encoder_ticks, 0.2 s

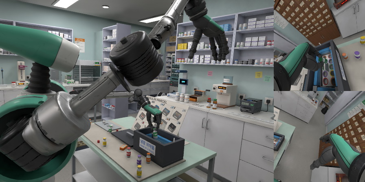R joints 135 16 -81 44 -95 99 -152, 570 -135 556, -1 0 -100, 100 0 -1, 96, tips 15 -12 123, 21 106 124, 4 106 125, -13 107 122, -28 104 102. L joints 83 57 -74 83 114 -58 -41, 577 211 168, 5 -18 -98, -51 84 -19, 6, tips 15 -31 124, 16 -59 125, 7 -45 63, -10 -41 57, -22 -41 51. Torso joints 283. Base. Camera 96 -665 523, 38 91 -15, 93 -38 4
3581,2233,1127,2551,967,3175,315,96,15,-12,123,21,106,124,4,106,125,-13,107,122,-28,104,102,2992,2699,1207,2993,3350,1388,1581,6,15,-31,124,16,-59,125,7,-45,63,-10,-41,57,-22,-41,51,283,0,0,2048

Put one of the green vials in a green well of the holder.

3581,2234,1128,2551,967,3175,314,96,15,-12,123,21,106,124,4,106,125,-13,107,122,-28,104,102,2966,2698,1209,2988,3352,1406,1551,0,16,-42,121,17,-49,122,7,-45,63,-10,-43,56,-21,-41,51,283,0,0,2048
